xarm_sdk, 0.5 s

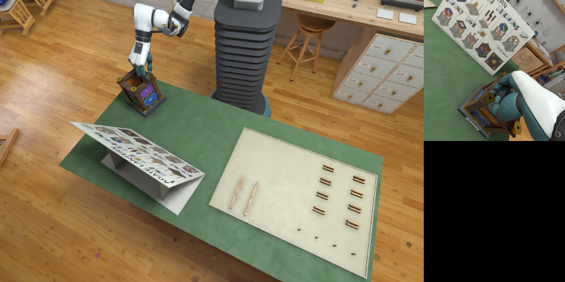R 496 -360 169, 1 -1 -100, 98 -17 1, 7, tips 13 37 122, 22 65 125, 5 52 122, -10 43 56, -22 41 51. Base. Camera 1091 93 823, -45 -14 -88, -23 97 -4
arm.set_servo_cartesian([496.1, -360.2, 168.8, 179.4, 0.2, 79.9])
arm.set_gripper_position(62)
arm.move_thumb(13.2, 36.6, 122.5)
arm.move_index(21.9, 64.8, 125.4)
arm.move_middle(5.2, 52.3, 121.6)
arm.move_ring(-10.3, 42.8, 56.2)
arm.move_little(-21.9, 41.4, 50.8)
base.move(0.0, 0.0, 0.0)

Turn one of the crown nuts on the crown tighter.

arm.set_servo_cartesian([496.9, -357.2, 168.9, 179.6, 0.0, 80.1])
arm.set_gripper_position(0)
arm.move_thumb(24.3, 57.2, 114.2)
arm.move_index(20.8, 46.4, 119.3)
arm.move_middle(5.3, 47.8, 118.9)
arm.move_ring(-10.4, 43.0, 56.0)
arm.move_little(-21.4, 41.2, 51.1)
